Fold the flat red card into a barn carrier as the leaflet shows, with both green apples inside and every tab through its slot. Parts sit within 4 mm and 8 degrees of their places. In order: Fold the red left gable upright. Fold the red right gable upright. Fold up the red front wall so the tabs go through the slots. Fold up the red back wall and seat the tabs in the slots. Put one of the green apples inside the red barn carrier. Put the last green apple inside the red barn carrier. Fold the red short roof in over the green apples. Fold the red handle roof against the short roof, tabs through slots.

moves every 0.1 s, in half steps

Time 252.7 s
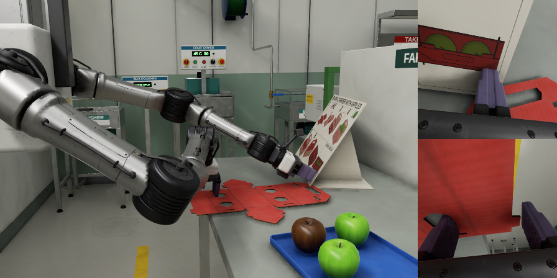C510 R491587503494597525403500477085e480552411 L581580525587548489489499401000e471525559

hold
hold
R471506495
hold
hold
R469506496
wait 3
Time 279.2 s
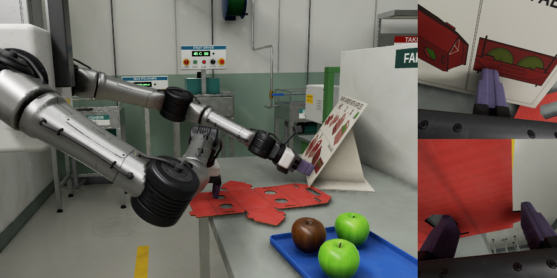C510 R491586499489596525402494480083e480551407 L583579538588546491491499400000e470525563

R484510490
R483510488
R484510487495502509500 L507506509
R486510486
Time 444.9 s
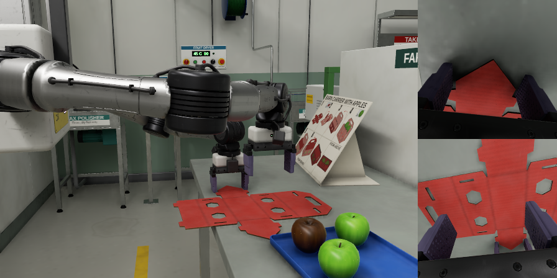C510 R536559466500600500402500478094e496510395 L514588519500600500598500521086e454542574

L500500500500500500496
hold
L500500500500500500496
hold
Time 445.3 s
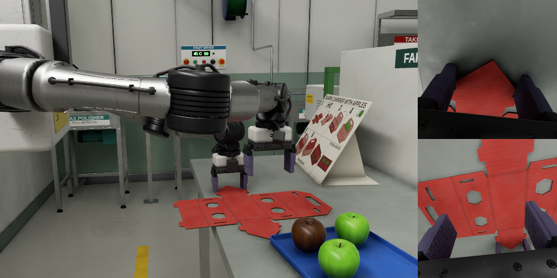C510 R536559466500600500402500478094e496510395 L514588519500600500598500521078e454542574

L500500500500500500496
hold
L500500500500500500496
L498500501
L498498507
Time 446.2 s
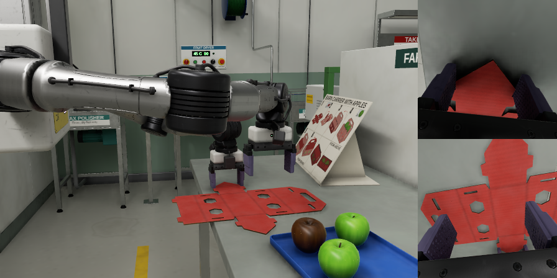C510 R536559466500600500402500478094e496510395 L512587527500600500598500521078e451541579

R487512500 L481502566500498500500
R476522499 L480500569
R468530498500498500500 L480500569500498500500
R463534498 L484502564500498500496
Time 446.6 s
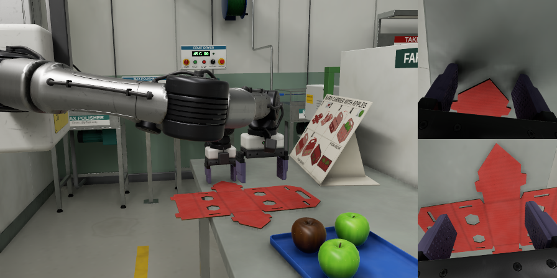C510 R532564466500600500403500478094e495512393 L508587540500600500597500522074e443541590

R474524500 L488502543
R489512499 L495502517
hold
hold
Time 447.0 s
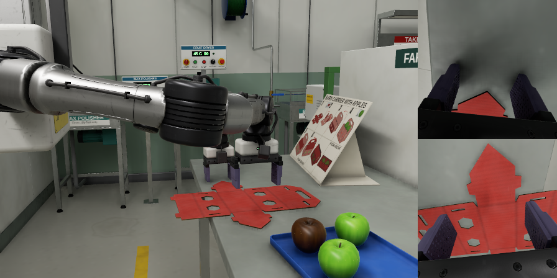C510 R528567466500600500403500477094e494514392 L507588545500600500597500523070e440541594

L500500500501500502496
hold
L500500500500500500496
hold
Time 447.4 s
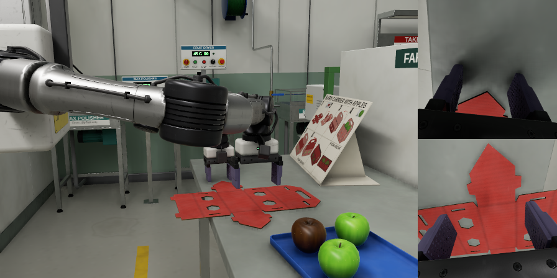C510 R528567466500600500403500477094e494514392 L507588545500600500597500523062e441540593

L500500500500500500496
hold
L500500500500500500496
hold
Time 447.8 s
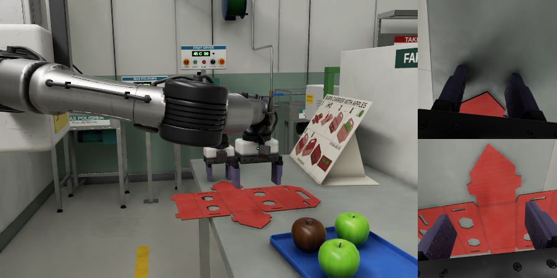C510 R528567466500600500403500477094e494514392 L507588545500600500597500523054e441540593

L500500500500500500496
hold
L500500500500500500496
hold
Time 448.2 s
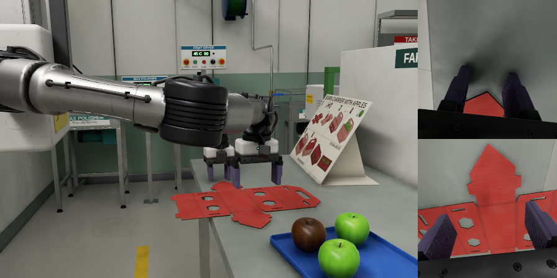C510 R528567466500600500403500477094e494514392 L507588545500600500597500523046e441540593

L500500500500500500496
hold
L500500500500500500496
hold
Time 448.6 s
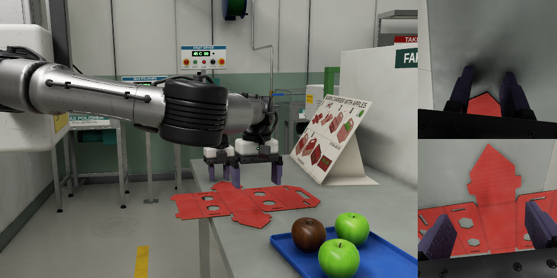C510 R528567466500600500403500477094e494514392 L507588545500600500597500523038e441540593

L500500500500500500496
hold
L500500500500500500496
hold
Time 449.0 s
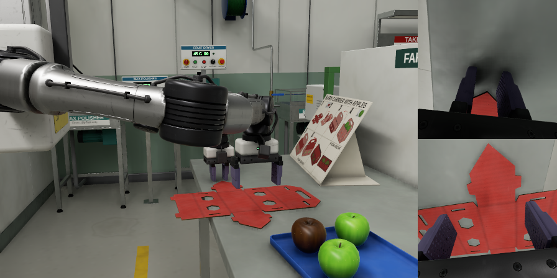C510 R528567466500600500403500477094e494514392 L507588545500600500597500523030e441540593

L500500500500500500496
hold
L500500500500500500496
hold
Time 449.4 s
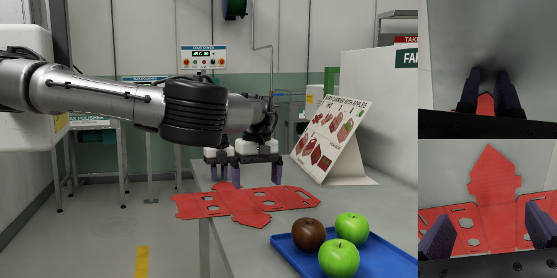C510 R528567466500600500403500477094e494514392 L507588545500600500597500523022e441540593

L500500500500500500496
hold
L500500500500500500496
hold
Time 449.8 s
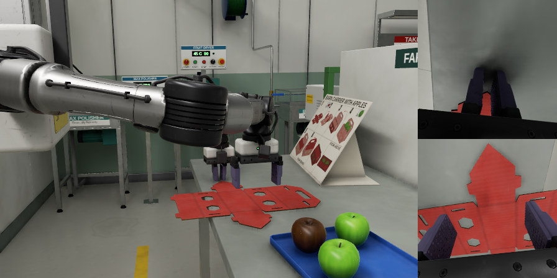C510 R528567466500600500403500477094e494514392 L507588545500600500597500523014e441540593

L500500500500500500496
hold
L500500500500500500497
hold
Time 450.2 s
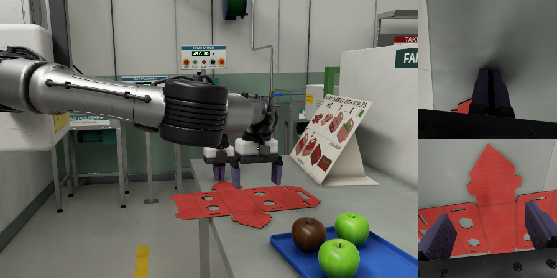C510 R528567466500600500403500477094e494514392 L507588545500600500597500523004e441540593

L500500500500500500497
L500498500500500500540
L500494500500500500540
L500488500500500500540
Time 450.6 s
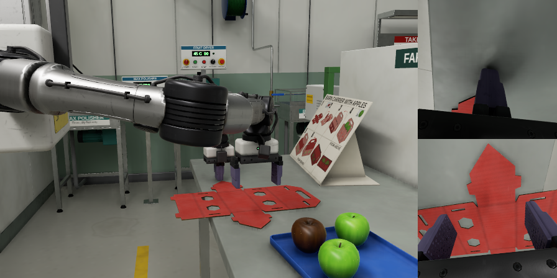C510 R528567466500600500403500477094e494514392 L507587545500600500597500523003e441540593

L500482500500500500540
L502478496500500500540
L504474492500500500540
L505478483500502500540
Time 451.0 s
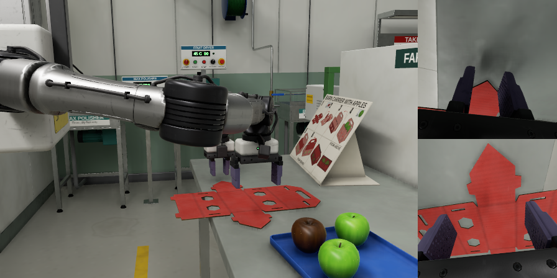C510 R528567466500600500403500477094e494514392 L507583545500600500597500523034e442539594

L509484475500502500540
L509490470500502500540
L509492470500502500540
L509494473500502500534
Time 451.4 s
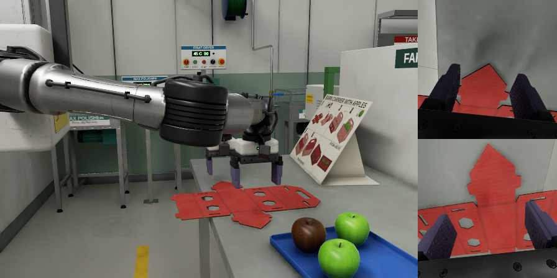C510 R528567466500600500403500477094e494514392 L509580538500600500598500521073e445538590

L507494477
L505496481
L506498488
L503500495
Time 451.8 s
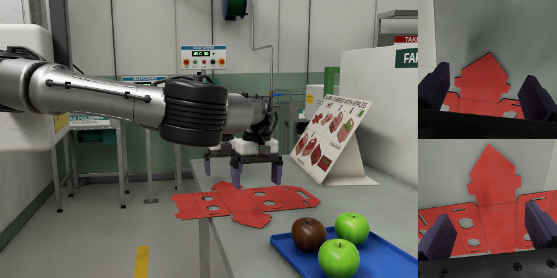C510 R528567466500600500403500477094e494514392 L510579535500600500598500521093e447538587

L500500497
hold
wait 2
L501516492
L502532486
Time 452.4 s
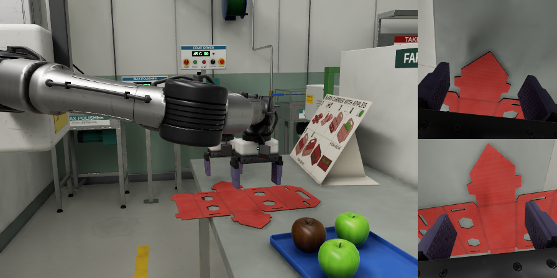C510 R528567466500600500403500477094e494514392 L510580534500600500598500521093e448538586

L500538487
L499534496
L500526500
L500518500
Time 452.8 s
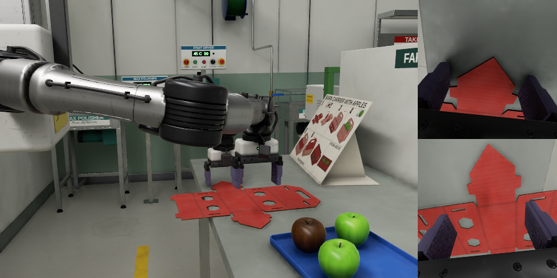C510 R528567466500600500403500477094e494514392 L510588532500600500598500521093e447542584

hold
L500504500
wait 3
L500506500
hold
hold
L500508500
hold
hold
L500510500
L500512500
hold
hold
L500514500
hold
hold
L500508500
L500502500500500500496
L500500500
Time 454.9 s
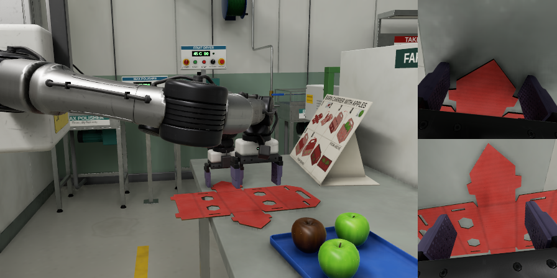C510 R528567466500600500403500477094e494514392 L510588532500600500598500521093e447542584

hold
hold
L500500500500500500496
hold
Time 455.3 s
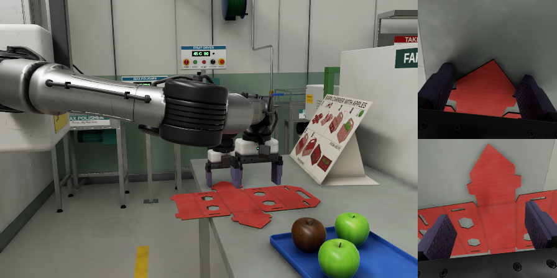C510 R528567466500600500403500477094e494514392 L510588532500600500598500521085e447542584

L500500500500500500496
hold
L500500500500500500496
hold
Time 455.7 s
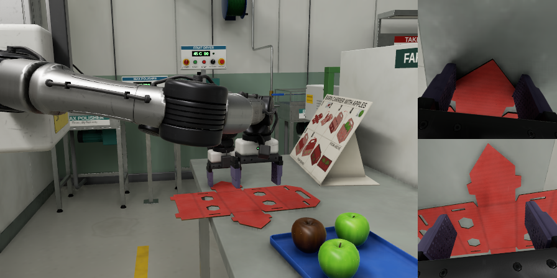C510 R528567466500600500403500477094e494514392 L510588532500600500598500521078e447542584

L500500500500500500496
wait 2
L499496508
L495494519
L488496537500498500500
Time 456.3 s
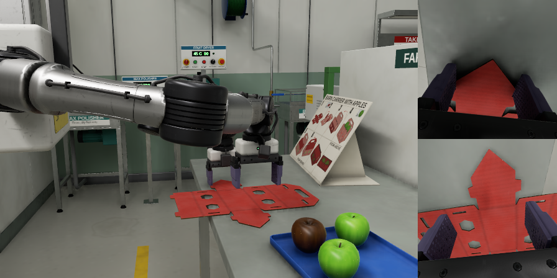C510 R528567466500600500403500477094e494514392 L510588535500600500598500521078e446542586

L485498552
L483500559500496500500
L485502558
L489504544
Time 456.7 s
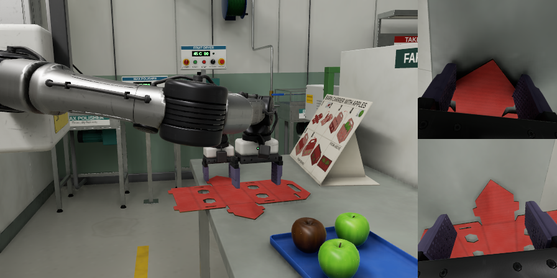C510 R528567466500600500403500477094e494514392 L506588547500600500597500523078e440541593

L493504526
L496504511
L500502503
hold
hold
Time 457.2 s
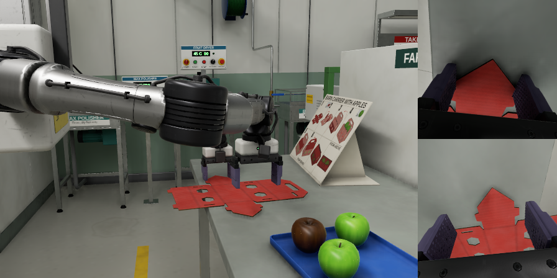C510 R528567466500600500403500477094e494514392 L506588549500600500597500523078e438541596

R493520508
R488544517
R481570528
R479582532
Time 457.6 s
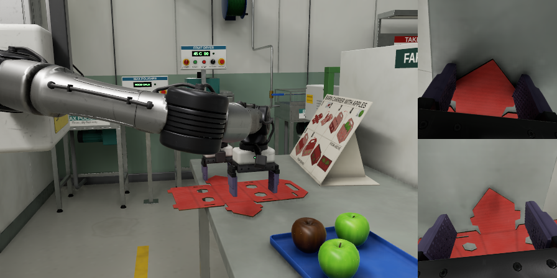C510 R526575469500600500403500477094e495518395 L506588549500600500597500523078e438541596

R485572522
R493550511502498499500
R500530500
R502518499
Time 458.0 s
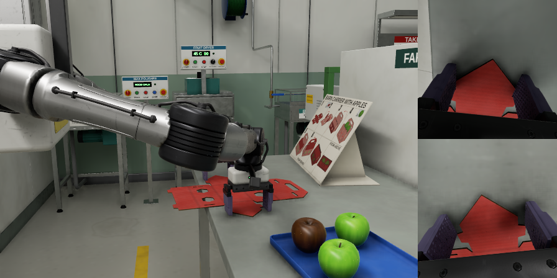C510 R524587472500600500403500476094e494525398 L506588549500600500597500523078e438541596

R500508500
hold
R498504501
hold
hold
R500502500
R500500500500500500496
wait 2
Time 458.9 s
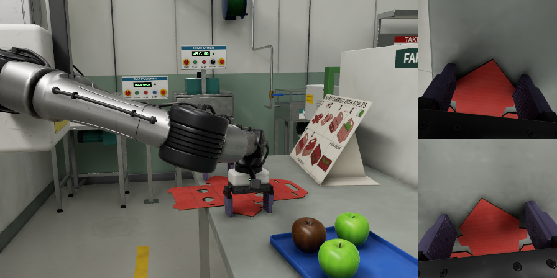C510 R524588472500600500403500476094e494525398 L506588549500600500597500523078e438541596

hold
R502500499500500500496
hold
R500500500500500500496
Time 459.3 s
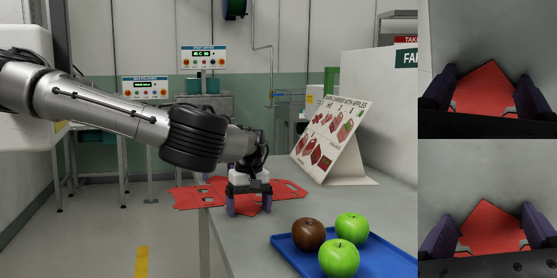C510 R524588472500600500403500476086e494525398 L506588549500600500597500523078e438541596

hold
R500500500500500500496
hold
R500500500500500500496
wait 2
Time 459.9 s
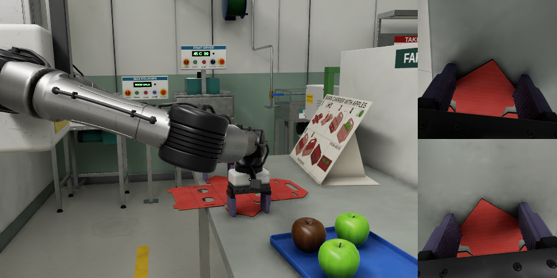C510 R524588472500600500403500476078e494525398 L506588549500600500597500523078e438541596

R500496500493500498500
R500488500485500497500
R500480503478500495500
R501476504478500495500e514472534
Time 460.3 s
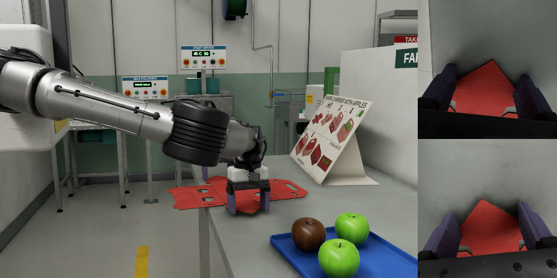C510 R524586472502600492403500476078e495523401 L506588549500600500597500523078e438541596

R499470508485500497506
R497466512
R494466518504500502500
R493464526510500503500
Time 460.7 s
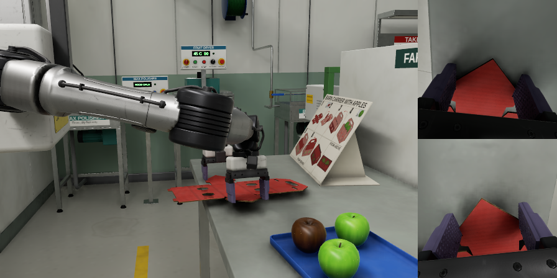C510 R524580473504598482403500476078e497518405 L506588550500600501597500523078e438541596

R490466536515500503500
R489470544521500504500
R486478550523500507500 L500496487504500502500
R482482558523500507500 L501490482511500504500
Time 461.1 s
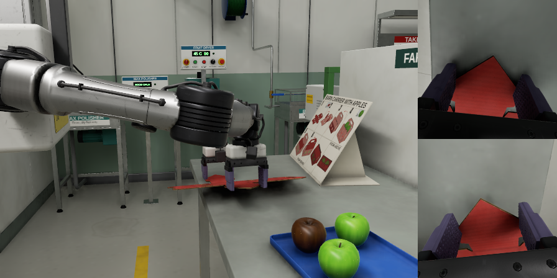C510 R524573477502600491403500477078e497517405 L505588552499600503597500524078e438540596

R480490565518500504500 L503480475515502503500
R476500573 L502474468512502503500
R485508555 L502468480
R490508546502500499500 L503464485498500501500
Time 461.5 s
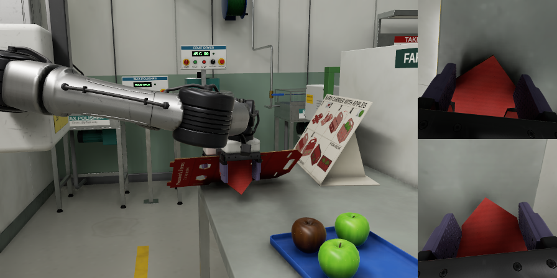C510 R520571489499600499403499476078e498518411 L506584549497599515597499524078e443537593

R491512543 L505462481486500498500
R489518541 L506464475475500494500e496490511
R487528541 L507466467468502492500
R485544542 L507470461464502490500
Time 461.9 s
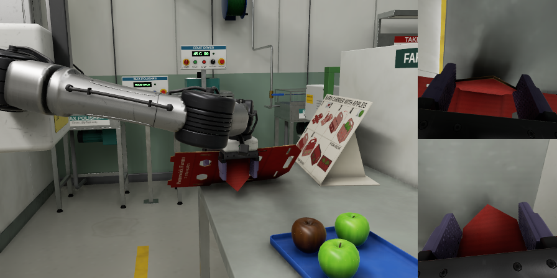C510 R519571497498600504403499477077e498520416 L507576544499600501597501524078e443535594

R482554542489498496500 L509478460463500488500
R480558539487500490506e498512552 L509488463464498490500
R473564537483498491500 L506498462464498490500
R476556531483496491500 L504504463467500490500
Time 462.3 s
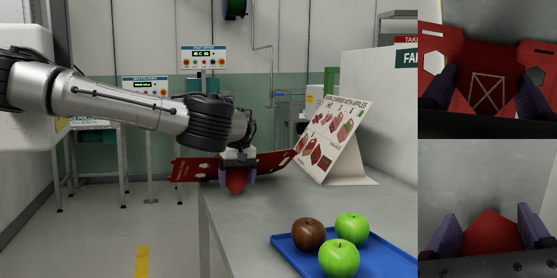C510 R518578502498600501402498478075e498523424 L509572536506597476597500525078e440539594

R486540518489496493506 L505500461468504492500
R491542515495494497506 L507496461468504492500
R491538507493496501506 L505496473473502491500
L501496479475504491500
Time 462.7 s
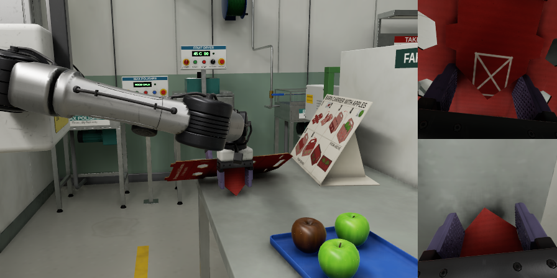C510 R517580504501600497402500479070e497523427 L510572531510591459597500525076e437544594

R492526509494496499506 L496502498481502495496
R492516509496496501506 L493506508486504498500
R492514506498496501506
R494512502500498500506 L494506499500502503496
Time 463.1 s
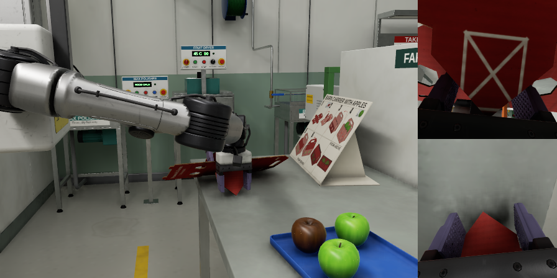C510 R517583505501600495403500477067e497524428 L511572532514585449597499524070e434546596

L496506495500502503496
L496506495498502501496
L496506495498502501496
R494508502500498503506 L493506495500502503496
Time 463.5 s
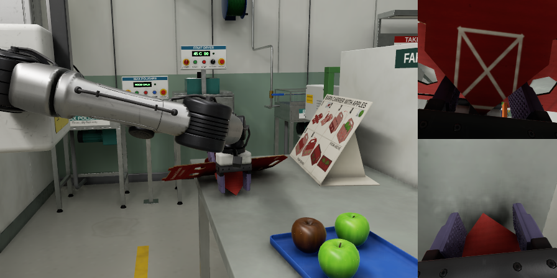C510 R517584505502600495403501477064e497524428 L511572532514585449597499524063e434546596

R495506504500498503506 L493506495500502503496
R495506504501500502506
R495504504501500502506 L493506495497500502496
R495504504501500502506
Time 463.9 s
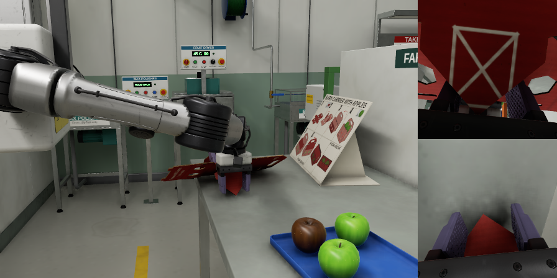C510 R517584504502600495403500476060e497524428 L511571532514585449597499524056e434546596

R497502500500500500506 L497502500500500500496
R497500500500500500506
R498502501500500500506 L497502500500502500496
R498502501500500500506
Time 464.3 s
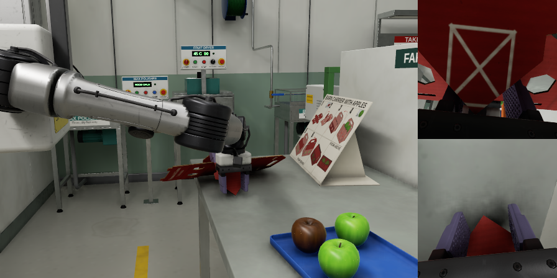C510 R517584504502600495403500476053e497524428 L511571532515585450597498525048e434546596

R498502501500500500506 L499502498500500503496
R498500501501500502506
R500502503501500502506 L499502498498500501496
R500502503500500500506
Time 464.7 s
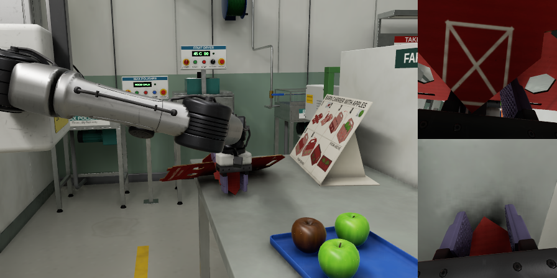C510 R517584504501600495403500476046e497524428 L511571532514585449597499525041e434546596

R500502503500500500506 L497504500500502500496
R498500504502500499506
R498500504503502500506 L498504497498500501496
R500500503501502502506
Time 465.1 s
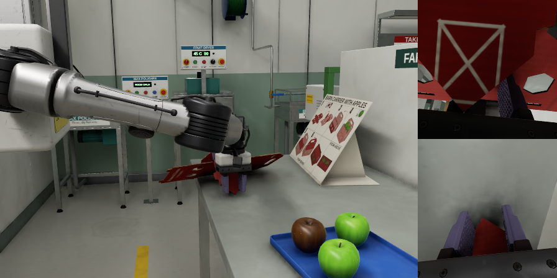C510 R517584504502600494403500476039e497524428 L511571533515585450597498524034e434545596

R500500503500500500506 L498506497500500503496
R501500502502500499506
R501500502502502499506 L498506497498502501496
R501500502500502500506
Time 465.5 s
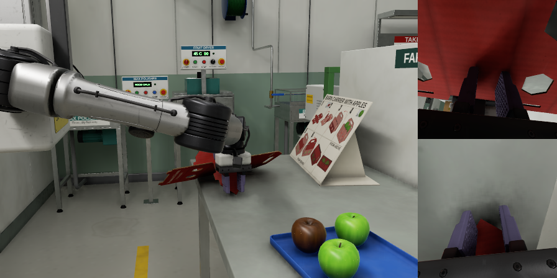C510 R516584504501600495403500476032e497524428 L511571533515585450597498525026e434545596

R502500503500500500506 L496506495498502501496
R502500503502500499506
R502500503502502499506 L498508494500500503496
R501500502502502499506
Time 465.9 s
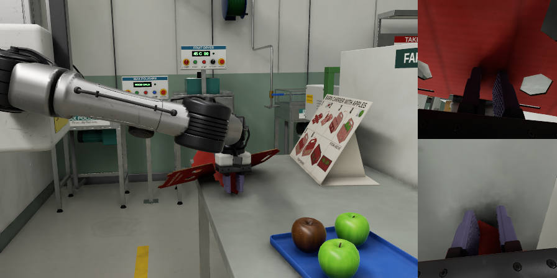C510 R516584504501600494403500475026e497524428 L511571533515585450597498525019e434545596

R502500503502502499506 L496508495498502501496
R502500503503500500506 L496508495498502501500
R502500503503500500506 L495508494500500503496
R502500503502502499506
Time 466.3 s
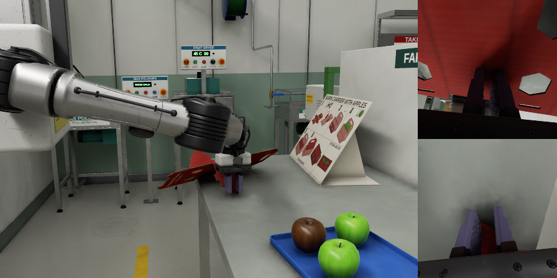C510 R516584504501600494403499475020e497524428 L511571533515585450597498525013e434545596

R502500503502502499506 L497508492497502502497
R502500503502502499506
R501500504502502499506 L495508494498502501497
R502500503502500499506
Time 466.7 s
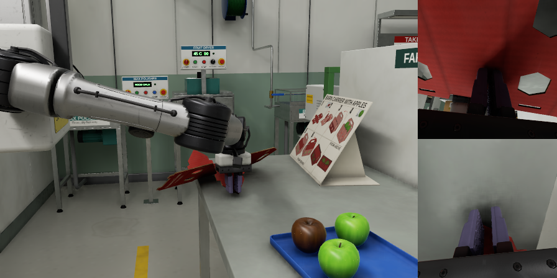C510 R516584504501600494403499476014e497524428 L511570533515585450597497525005e434545596

R501500504502500499506 L495510494500500503497
R501500504502502499506
R501500504502502499506
R501500504502500499506
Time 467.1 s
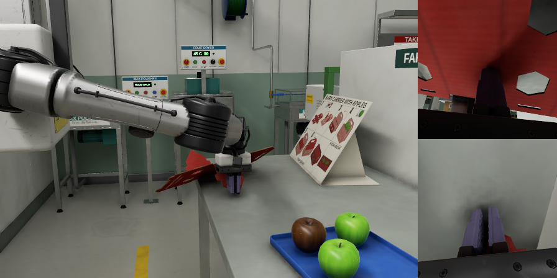C510 R516584504501600494403500476007e497524428 L511570533515585450597498525000e434545596

R501500504502500499506
R501500504503500500506
R501498504503502500506
R499500506503500500506
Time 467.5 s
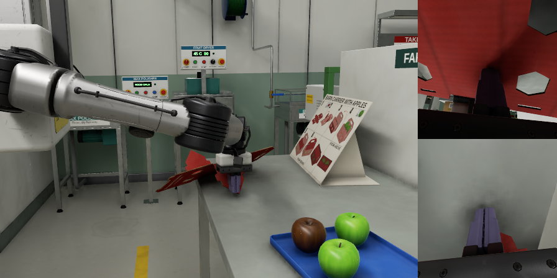C510 R517584504501600494403500476000e497524428 L511570533515585450597498525000e434545596

R497502502502500499490
hold
hold
R496502501
R497500500501500502540
